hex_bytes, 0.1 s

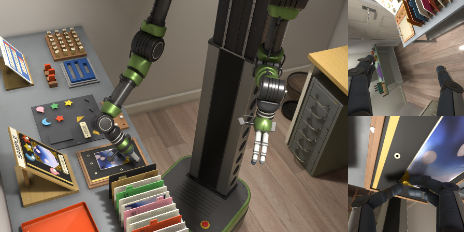R -81 1419 1263, 18 95 25, -83 2 55, 9, tips 0 -14 129, 12 14 131, -12 11 130. L 352 1094 997, -16 65 -74, 13 76 64, 126, tips 0 75 145, 12 -74 147, -12 -74 147. Base. Camera 1434, 5 68 73, 100 -8 0

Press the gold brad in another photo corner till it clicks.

8008008008028197FFE7280080080080080080080080B80D800800800800800800000800800800800800800800800800800800800
